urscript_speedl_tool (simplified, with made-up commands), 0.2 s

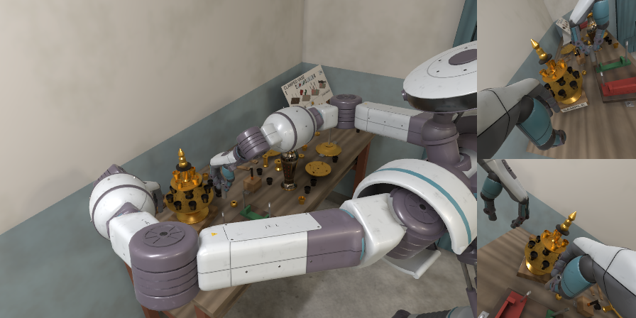R -106 755 963, -6 100 5, -75 -8 65, 7, tips 22 45 153, 30 73 154, 6 72 154. L -343 780 858, 0 100 0, -20 0 -98, 43, tips 21 -26 153, 30 -89 155, 5 -90 155. Base. Camera 983, -4 56 83, 100 7 0

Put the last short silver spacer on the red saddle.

right: speedl(in_tool([0.111, -0.052, 0.036, -0.05, -0.01, -0.13]), a=5)
right: rq_move(255)
right: set_thumb([0.000, 0.000, 0.000])
right: set_index([0.000, 0.000, 0.000])
right: set_middle([0.000, 0.000, 0.000])
left: speedl(in_tool([0.000, 0.000, 0.000, 0.00, 0.00, 0.00]), a=5)
left: rq_move(162)
left: set_thumb([0.000, 0.000, 0.000])
left: set_index([0.000, 0.000, 0.000])
left: set_middle([0.000, 0.000, 0.000])
set_base([0.000, 0.000, 0.00])
